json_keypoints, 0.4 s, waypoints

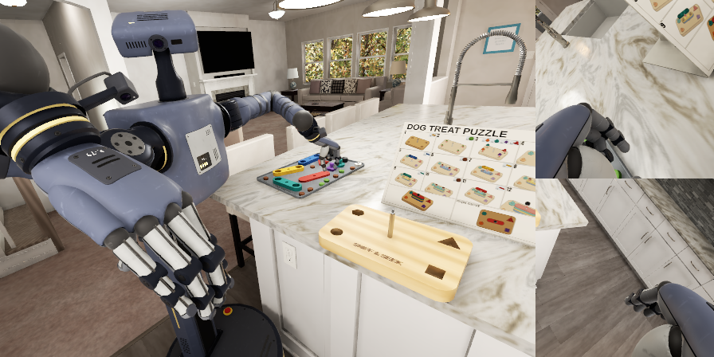R 366 -439 1233, 0 0 -100, 100 0 0, 96, tips 15 -12 123, 21 106 124, 4 106 125, -13 107 122, -28 104 102. L 417 367 1026, 0 0 -100, -75 -66 0, 17, tips 15 -24 125, 15 -69 125, 6 -43 74, -10 -40 66, -22 -39 60. Base. Camera 540 -584 1409, -35 85 -40, 94 34 -9
{"right": {"points": [366.1, -439.7, 1352.7, 308.0, -439.5, 1232.7, 424.0, -439.4, 1232.6], "thumb": [14.9, -12.0, 123.1], "index": [21.1, 105.6, 124.2], "middle": [3.9, 106.3, 125.3], "ring": [-12.5, 106.7, 121.6], "little": [-28.2, 104.3, 102.2]}, "left": {"points": [416.6, 367.4, 1145.9, 402.6, 355.1, 1025.9, 430.4, 379.3, 1025.9], "thumb": [15.0, -24.2, 124.7], "index": [15.1, -68.9, 125.3], "middle": [6.2, -43.3, 74.0], "ring": [-9.8, -40.5, 65.9], "little": [-21.6, -39.4, 59.6]}, "base": [0.0, 0.0, 0.000]}

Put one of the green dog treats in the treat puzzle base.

{"right": {"points": [366.1, -439.8, 1352.6, 308.0, -439.8, 1232.6, 424.0, -439.7, 1232.6]}, "left": {"points": [391.7, 455.9, 1089.9, 379.9, 442.3, 969.8, 403.6, 470.4, 969.9], "thumb": [14.8, -24.0, 124.8], "index": [14.6, -69.2, 125.3], "middle": [6.1, -43.3, 74.1], "ring": [-9.8, -40.6, 66.0], "little": [-21.4, -39.3, 59.7]}}
